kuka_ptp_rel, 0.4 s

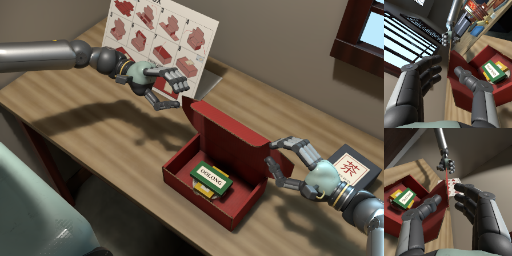R joints 51 54 -67 79 -29 62 76, 576 -154 254, 3 100 0, 53 -1 85, 26, tips 0 -23 144, 23 21 146, 0 21 146, -23 21 147. L joints 48 57 -69 88 -15 55 84, 566 135 257, 10 -99 0, -51 -6 -86, 25, tips 0 23 145, 23 -21 147, 0 -21 146, -23 -21 147. Torso joints 821. Base. Camera 66 -349 990, 47 41 -78, 65 -76 -1

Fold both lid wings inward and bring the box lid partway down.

R: PTP_REL {A1 5.67, A2 1.63, A3 -5.52, A4 1.59, A5 -0.70, A6 -3.16, A7 -8.49}
R: GRIP(26.2)
L: PTP_REL {A1 5.09, A2 1.71, A3 -4.29, A4 1.71, A5 -2.01, A6 -3.35, A7 -9.43}
L: GRIP(26.4)
